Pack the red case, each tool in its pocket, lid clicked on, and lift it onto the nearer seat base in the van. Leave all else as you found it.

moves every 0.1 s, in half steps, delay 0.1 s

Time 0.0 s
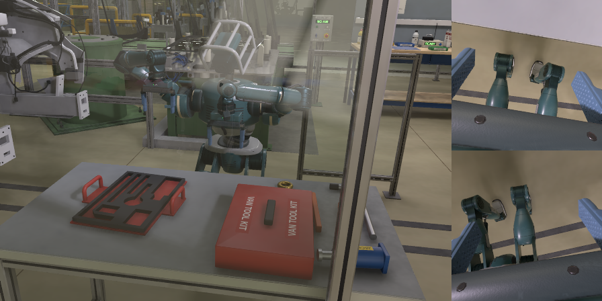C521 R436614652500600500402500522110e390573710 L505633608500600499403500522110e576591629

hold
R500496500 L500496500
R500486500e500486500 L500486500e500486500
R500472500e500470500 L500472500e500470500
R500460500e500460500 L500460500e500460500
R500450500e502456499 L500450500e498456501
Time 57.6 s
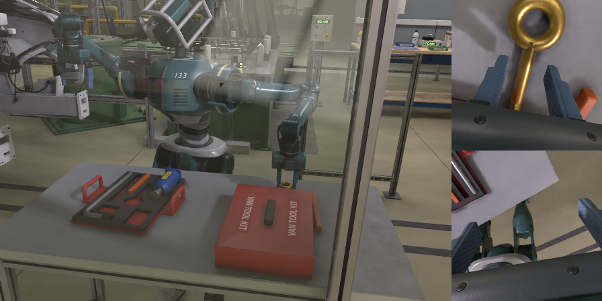C521 R373578603500600500411500545110e342537671 L559657566500600500600500491042e584588636

hold
L500500500
L500500500500500500460
L500500500500500500460
L500500500500500500465
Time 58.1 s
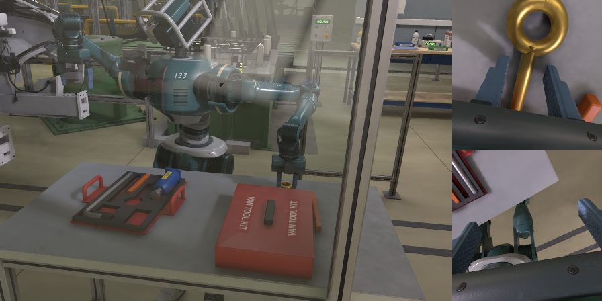C521 R373578603500600500411500545110e342537671 L559659566500600500600500491035e584588635

hold
hold
hold
hold
hold
L500472500e499500503
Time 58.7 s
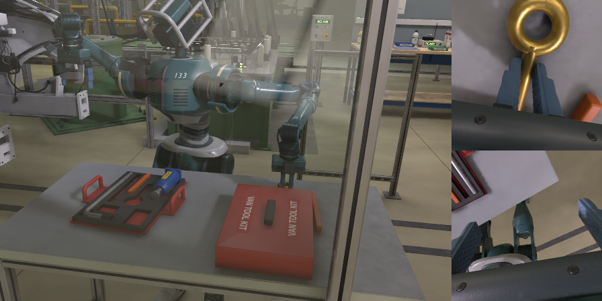C521 R373578603500600500411500545110e342537671 L559659566500600500600500491014e584588635

L499444498e499502509
L495416497e499498509
L489400493500504500500e501496497
L476406485500516500500
L460426473503528501500
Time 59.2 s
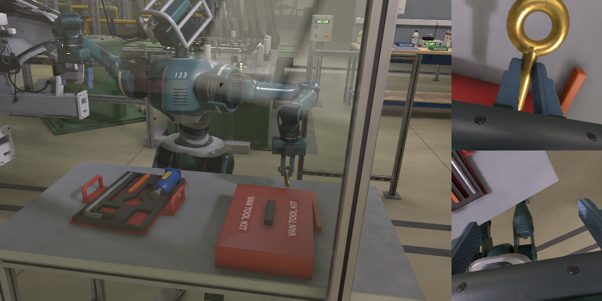C521 R373578603500600500411500545110e342537671 L558641565500600499599500488014e584588636

L452452469503534501500
L453474471500536500500
L456488474500536500500e503500446
L460494475500538500500e503502451
L463498476500538500500e498500450
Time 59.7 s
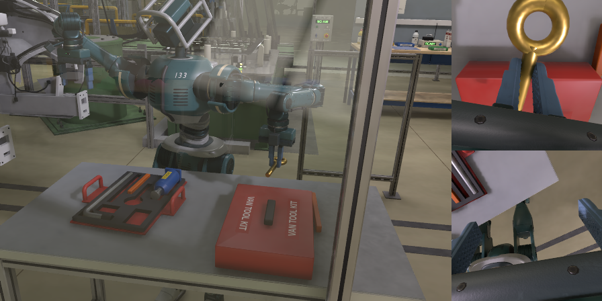C521 R373578603500600500411500545110e342537671 L546631558500600500591500458014e586586622

L461498477500538500500
L461498477501536502500
L461500477501536502500
L463500476500536500500
L461498477500536500500
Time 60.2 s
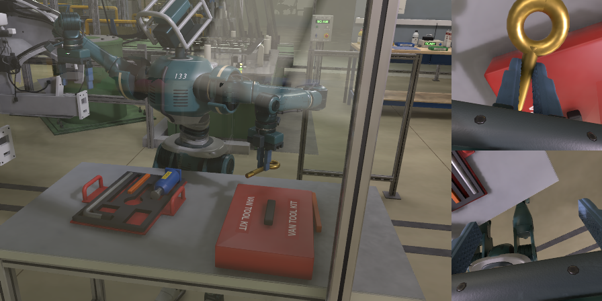C521 R373578603500600500411500545110e343538671 L535631551500600501570500429014e585585609

L460498475498538501500
L461498477498538501500
L460498480500536500500
L460498480500536500500
L460498481500538500500
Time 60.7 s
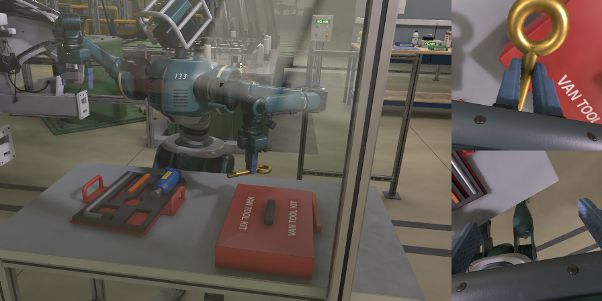C521 R373578603500600500411500545110e343538671 L525631545500600500542500409014e582583595

L459498484500538500500
L457498485500536500500
L457498485500536500500
L456498487500536500500
L456498489500538500500
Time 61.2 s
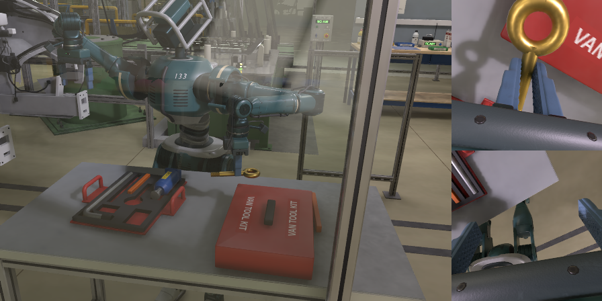C521 R373578603500600500411500545110e343538671 L514631541501600500509500400014e577582583

L456498489500538500500
L455498492501536502500
L456498493501536502500
L454498494500536500500
L454498496500538500500
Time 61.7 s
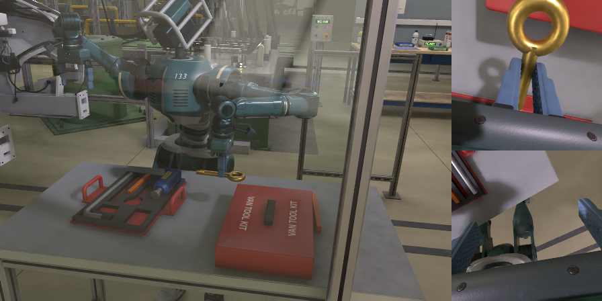C521 R373578603500600500411500545110e343538671 L502631539500600501474501403014e570582573

L455500498500538500500e469492468
L456500500498536501500e469490470
L454498500498536501500
L454496502500538500500
L454496502500538500500
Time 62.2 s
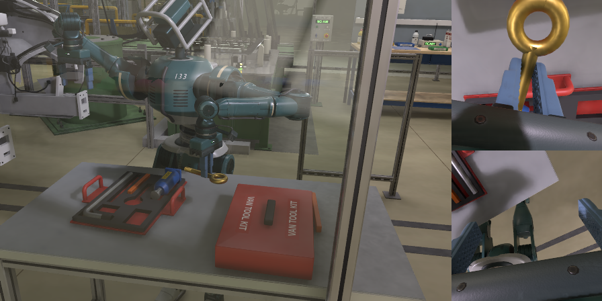C521 R373578603500600500411500545110e343538671 L489632538500600500443500418014e561581563

L455498504500536500500
L456500506500536500500
L456498508500536500500
L457498510501536502500
L455498511501538502500
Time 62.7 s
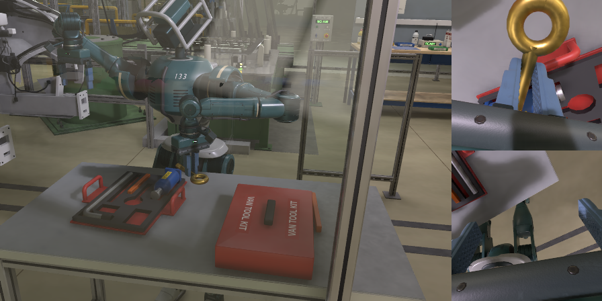C521 R373578603500600500411500545110e343538671 L477632540501600500419500442014e552581556

L455498511500538500500
L455498511500536500500e462492479
L455498511500536500500
L455496511498538501500
L457498510498538501500
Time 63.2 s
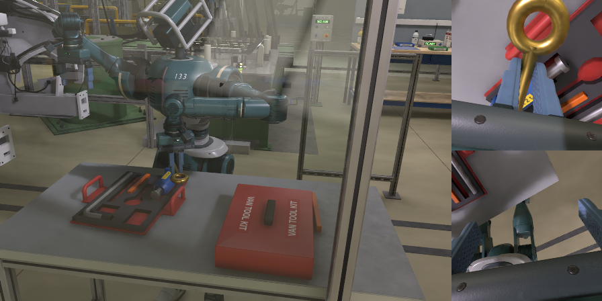C521 R373578603500600500411500545110e343538671 L465632543500600500404500473014e541580550

L457498510500536500500
L455498511500536500500
L449498512501538502500
L441500513501536502500
L427506515500532500500
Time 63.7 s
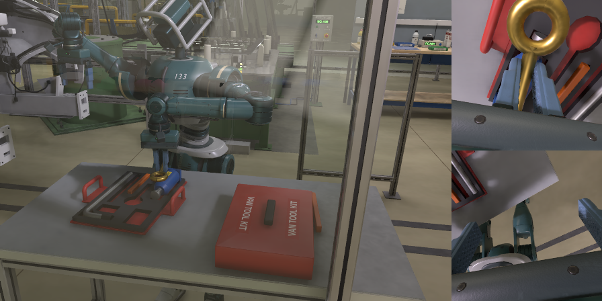C521 R373578603500600500411500545110e343538671 L453632546500600500400500508014e529580546

L416516519498528501500
L427542520498518501500e424512491
L446562516
L471564507
L489554504
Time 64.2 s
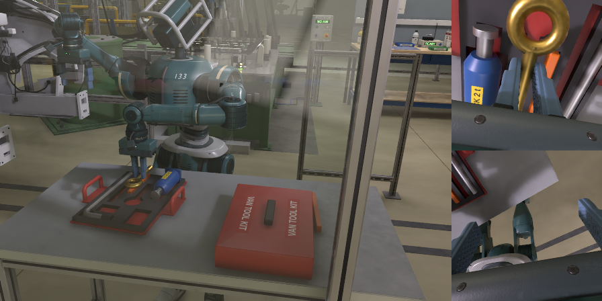C521 R372578603500600500411500545110e343538671 L435642550500600500403500525014e510583543

L498530501
hold
hold
hold
L500506500
L500514500
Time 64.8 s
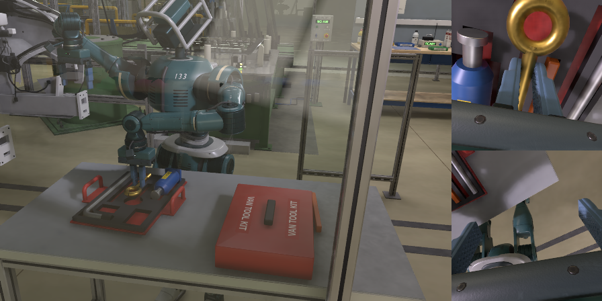C521 R373578603500600500411500545110e343538671 L434648550500600499403500524014e509587543

L501522502
L500524500
L500522500
L500516500
L500514500
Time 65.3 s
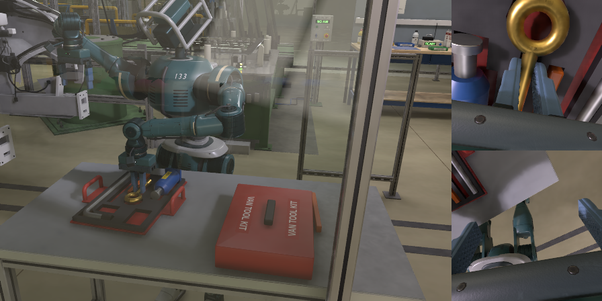C521 R373578603500600500411500545110e343538671 L434654550500600499403500524014e509589543

L500512500
L502506499
hold
L502502499500502500500
hold
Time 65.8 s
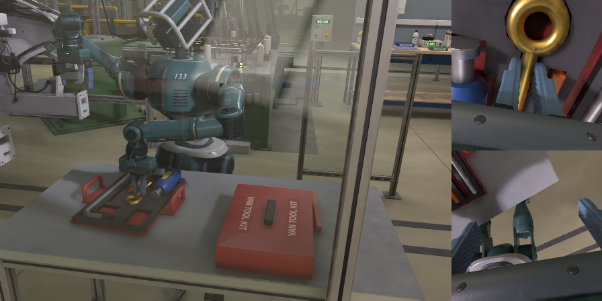C521 R373578603500600500411500545110e343538671 L434655550499600499403500524014e509591543

L500502500500500500500
hold
L500504500500500500510
L500504500500500500508
hold
hold
